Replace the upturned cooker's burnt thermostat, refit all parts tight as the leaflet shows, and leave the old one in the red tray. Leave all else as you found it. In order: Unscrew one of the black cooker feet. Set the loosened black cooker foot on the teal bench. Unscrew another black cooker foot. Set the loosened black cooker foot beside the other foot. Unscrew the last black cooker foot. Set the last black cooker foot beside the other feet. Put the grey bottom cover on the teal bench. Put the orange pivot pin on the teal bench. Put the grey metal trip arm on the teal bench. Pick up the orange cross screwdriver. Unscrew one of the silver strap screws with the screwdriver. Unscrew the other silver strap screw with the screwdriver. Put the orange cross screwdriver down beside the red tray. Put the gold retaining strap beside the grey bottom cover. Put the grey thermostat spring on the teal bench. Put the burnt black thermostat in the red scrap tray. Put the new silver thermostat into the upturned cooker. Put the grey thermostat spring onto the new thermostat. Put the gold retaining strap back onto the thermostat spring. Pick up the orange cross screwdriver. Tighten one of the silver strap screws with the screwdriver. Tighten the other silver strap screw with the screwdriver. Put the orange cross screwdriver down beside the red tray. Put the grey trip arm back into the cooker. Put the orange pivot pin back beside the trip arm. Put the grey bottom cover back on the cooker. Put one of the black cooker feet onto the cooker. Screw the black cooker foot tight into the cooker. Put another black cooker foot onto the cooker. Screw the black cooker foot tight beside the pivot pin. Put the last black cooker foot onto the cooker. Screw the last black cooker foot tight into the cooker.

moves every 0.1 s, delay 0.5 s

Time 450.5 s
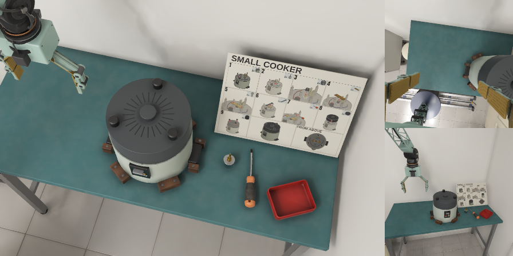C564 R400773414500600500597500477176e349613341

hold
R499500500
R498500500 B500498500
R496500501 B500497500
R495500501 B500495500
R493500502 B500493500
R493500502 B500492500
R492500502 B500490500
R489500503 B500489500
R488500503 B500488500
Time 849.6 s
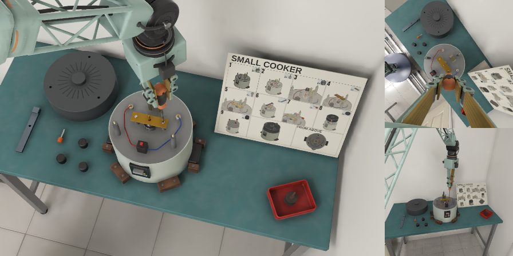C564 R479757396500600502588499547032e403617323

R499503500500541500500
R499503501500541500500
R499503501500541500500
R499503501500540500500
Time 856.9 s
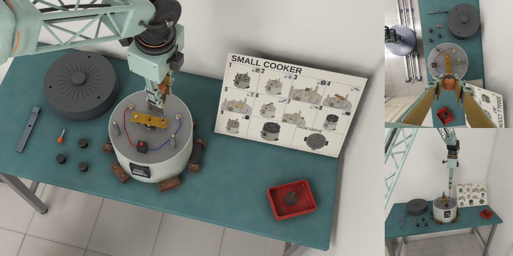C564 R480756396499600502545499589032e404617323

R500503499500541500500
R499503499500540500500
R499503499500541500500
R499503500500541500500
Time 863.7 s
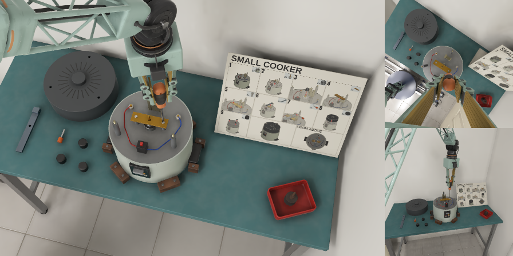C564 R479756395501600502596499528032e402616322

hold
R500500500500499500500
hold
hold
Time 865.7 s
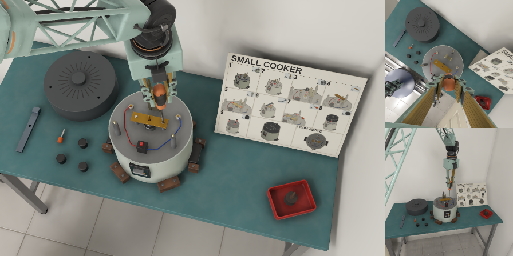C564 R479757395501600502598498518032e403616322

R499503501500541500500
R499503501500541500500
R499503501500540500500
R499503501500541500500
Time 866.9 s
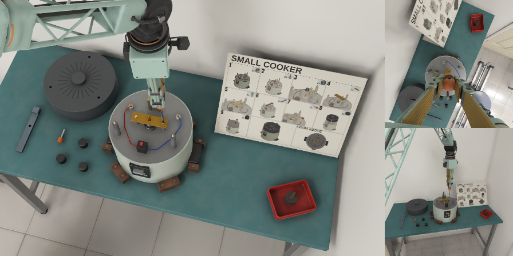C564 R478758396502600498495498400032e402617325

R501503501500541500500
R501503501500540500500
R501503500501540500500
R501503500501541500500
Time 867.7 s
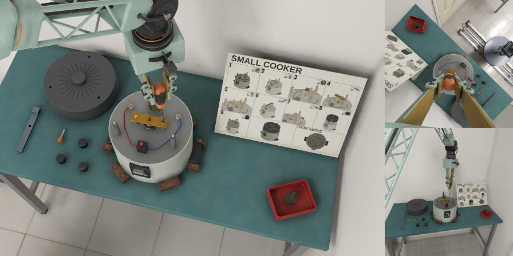C564 R479758397499600498405499469032e404619326

R501503500500524500500
hold
hold
hold
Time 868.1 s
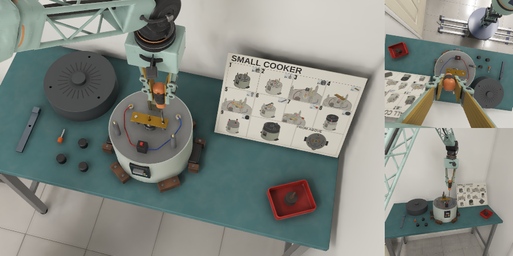C564 R479758397498600499404499528032e404619326

R500499500
R500495500500498500500
R499494500500484500500
R499497500500468500500
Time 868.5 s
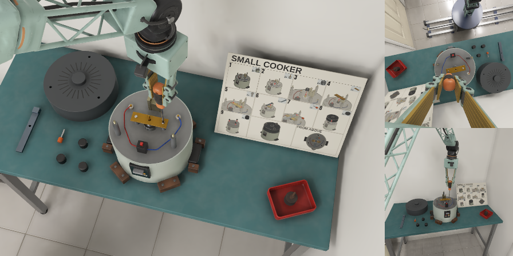C564 R479758397498600499416499554032e405619325

R499500500500461500500
R499500500500460500500
R498499500500461500500
R498499500500461500500
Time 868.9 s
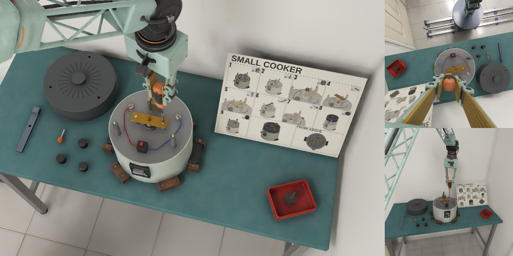C564 R479756397498600499414499551032e405619325

R498500500500460500500
R499500500500460500500
R499500499500460500500
R499500499499460500500
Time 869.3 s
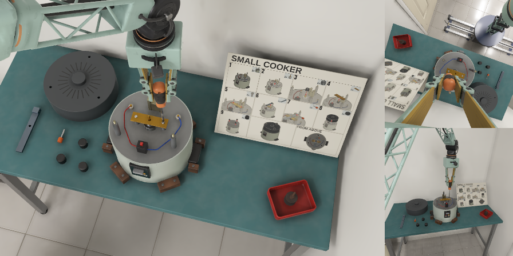C564 R479756397499600498400499496032e404619325

R499500499500460500500
R499500499500460500500
R500499498500460500500
R500499499500460500500
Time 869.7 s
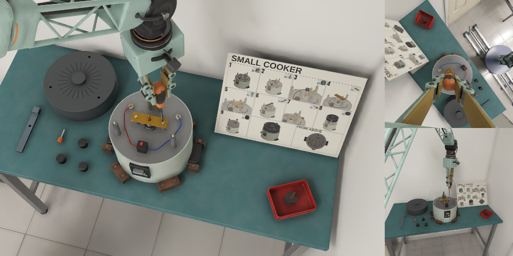C564 R478756397500600498420499440032e403618325

R500500499500460500500
R500500498500460500500
R500500498500460500500
R500500498500460500500
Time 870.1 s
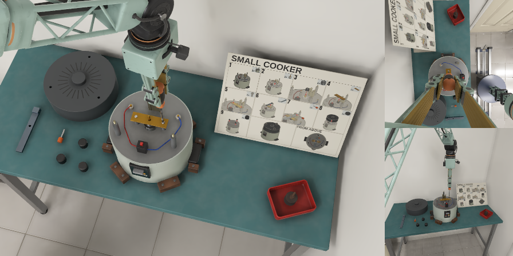C564 R478756396501600498468499405032e402617325

R501500499500461499500
R501500499500460499500
R501499499500460500500
R501499500500460500500
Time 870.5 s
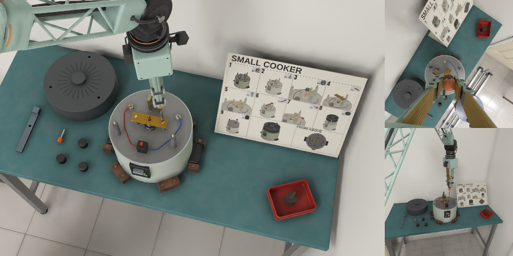C564 R478756396502600499527499404032e401616324

R502499500500460500500
R502500500500460500500
R502500499500460500500
R501500500500460500500
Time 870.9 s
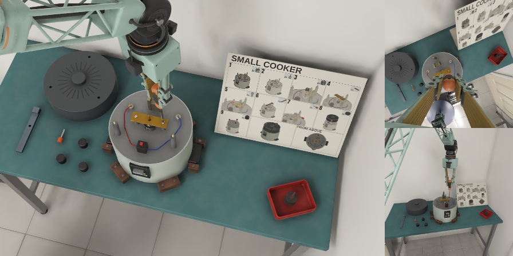C564 R478756395503600501577499436032e401616323

R501499500500460500500
R501500500500460500500
R501500500500460500500
R501500501500460500500
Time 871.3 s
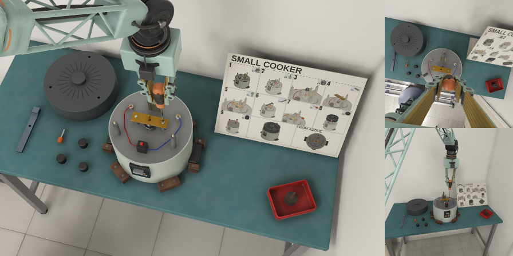C564 R479756395502600502600499490032e402616322

R501500501500460500500
R501500501500463500500
R501500501500477500500
R500500500500492500500
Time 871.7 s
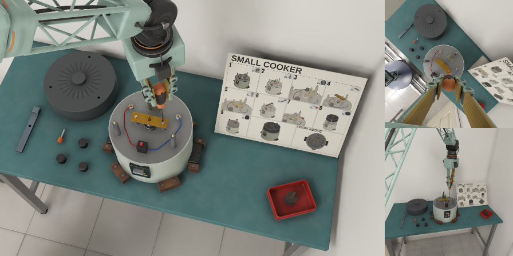C564 R479756395500600502588499548032e403616322

R500500500
R500499500500500499500
hold
R500500500500499500500
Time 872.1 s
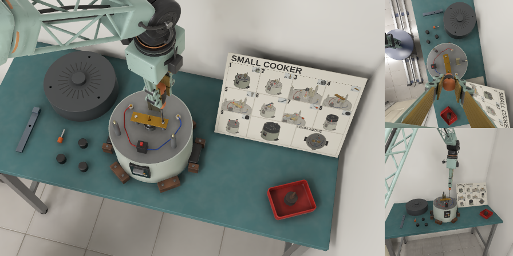C564 R480756396499600502549499587032e404617323

R500500500
hold
hold
R500500500
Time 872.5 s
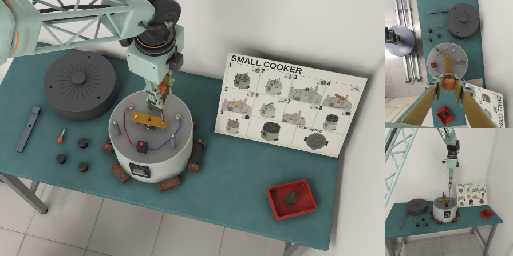C564 R480756396499600502546499589032e404617323

R500501500
R500504500
R500507500500502500500
R500505500500516500500
R499503499500532500500
R499503499500540500500
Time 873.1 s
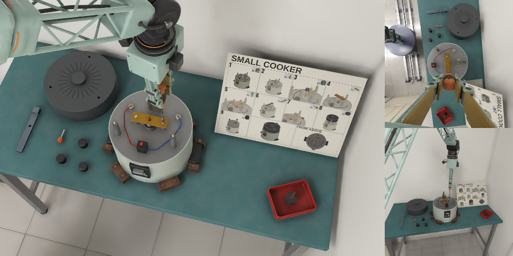C564 R480756396499600502546499589032e404617323

R499503499500541500500
R499503499500541500500
R499503499500540500500
R499503499500540500500
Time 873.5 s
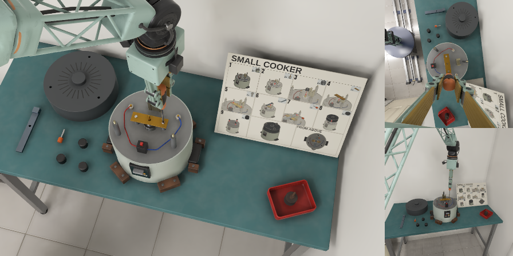C564 R480758396499600502554499584032e404618323

R499503500500541500500
R499503500500542500500
R499503500500542500500
R499503500500542500500
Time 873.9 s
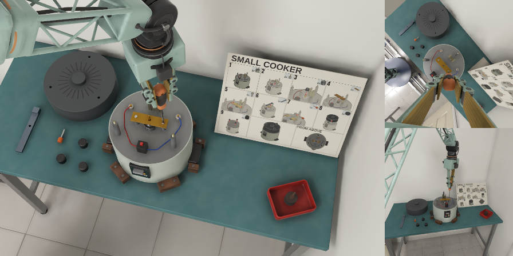C564 R479758395501600502592499539032e403617323

R499503500500541500500
R499503500500534500500
R500503500500519500500
R500503500
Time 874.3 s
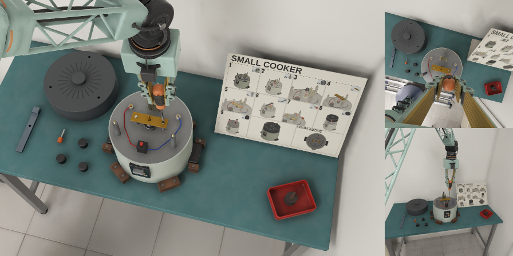C564 R479758395502600502598498481032e402616323

hold
hold
hold
R500503500500499500500
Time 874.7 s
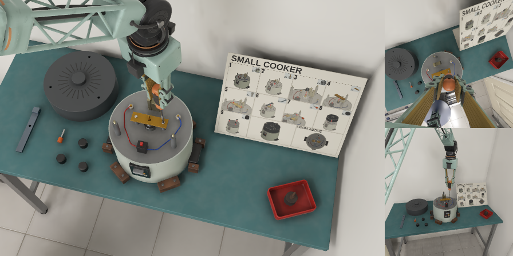C564 R478758396503600501573499432032e401616323

R500503500500497500500
R500503500500497500500
R500501500
R500494500
R500484500
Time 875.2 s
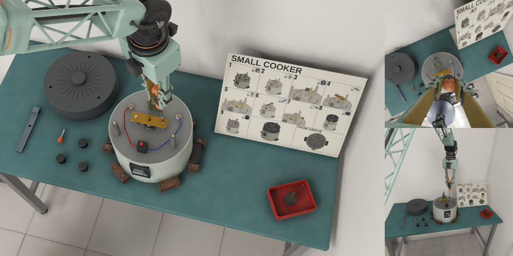C564 R478758396503600501570499429032e401616323

R500468500
R502458499500501501500
R512461492503507503500
R525472485508514506500
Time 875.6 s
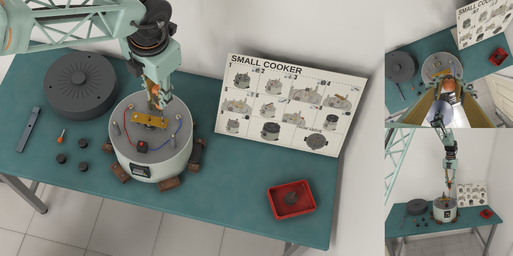C564 R478758395503600501573499431032e401616323

R537485478512519510500
R544494474514523513500
R548503473515524514500
R548508472515524515500
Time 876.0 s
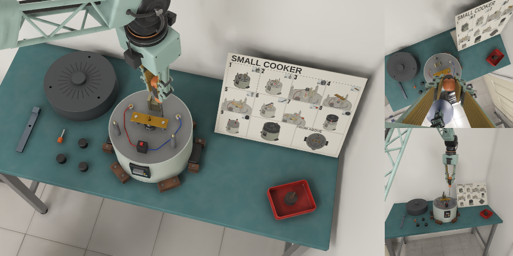C564 R478746395503600501572499431032e398613320

R547513473515524515500
R546519474514524516500
R543525475515523517500
R540531477515522517500
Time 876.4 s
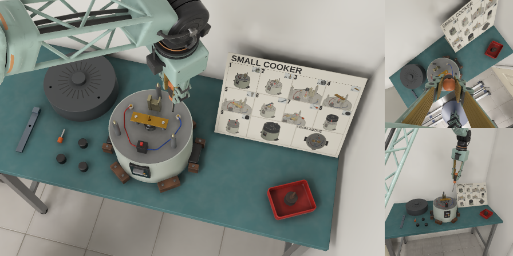C564 R492738387493599515551517416032e408613310

R536537479515521518500
R533541481515521519500
R529545483516521519500
R525547484516521519500
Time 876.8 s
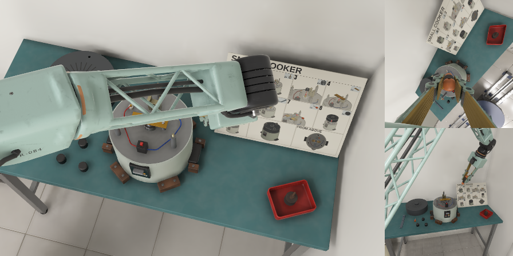C564 R511742376480590539513542410032e428623298

R522550487515521520500
R519552489514520521500
R516553491514520521500
R514554492515520520500
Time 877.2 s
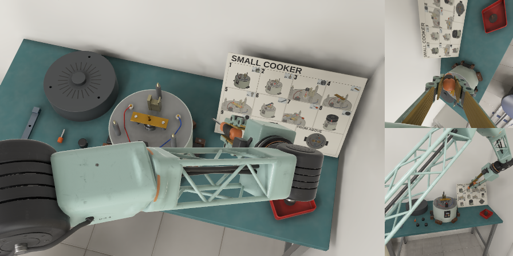C564 R527757367473573562474557422032e449639286

R512555492514520520500
R510556494513520520500
R508556495512520520500
R507557496512520520500
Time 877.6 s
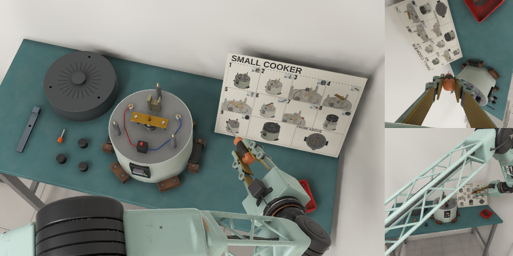C564 R536777362476551583437557447032e466660276

R505557497511520519500
R503557498510520518500
R502557498509519517500
R502556499507517515500
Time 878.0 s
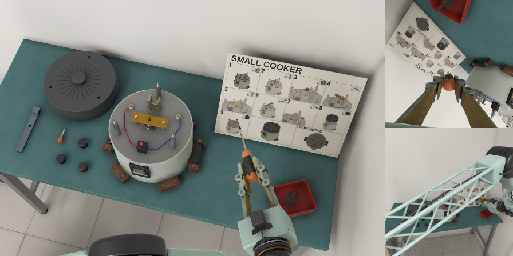C564 R542799359489527596412541478032e478683270

R500549500504511510500
R499539500
R499526500
R499516500
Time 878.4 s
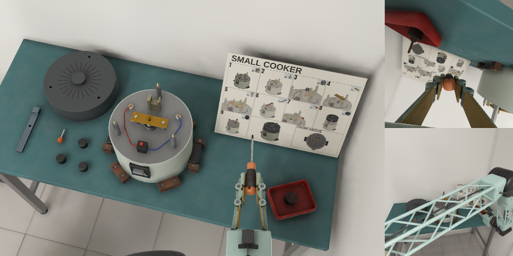C564 R544822358511511599402516509032e486706269

R499508500
hold
R500500500
hold
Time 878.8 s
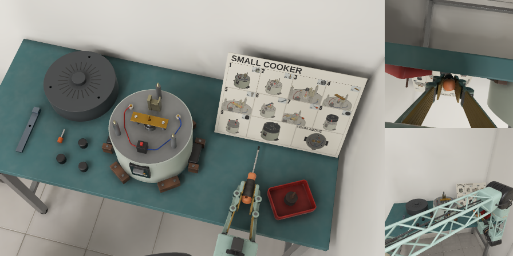C564 R545843357525506597403500525032e489725272

R500500500500500500513
hold
hold
hold
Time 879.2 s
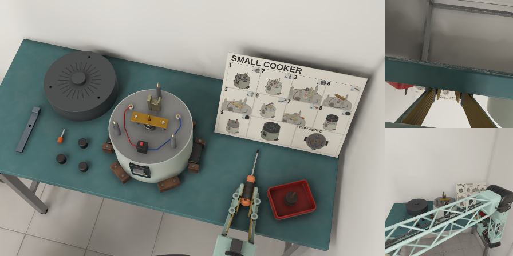C564 R545847357526507596403500526032e489728272

hold
hold
hold
hold
